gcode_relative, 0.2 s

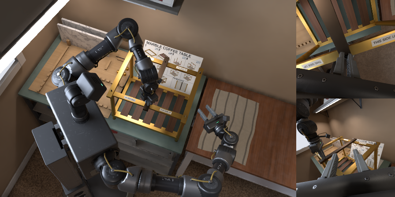R 626 -150 526, 1 99 -14, 100 -1 -1, 40. L 438 83 383, 0 -1 -100, 11 -99 1, 9. Base. Camera -25 -571 1849, 28 40 -87, 87 -49 5

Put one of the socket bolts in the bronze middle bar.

T2 G91 G1 X0.0 Y0.0 Z0.0 A0.0 B-0.1 C-23.8 S0.0
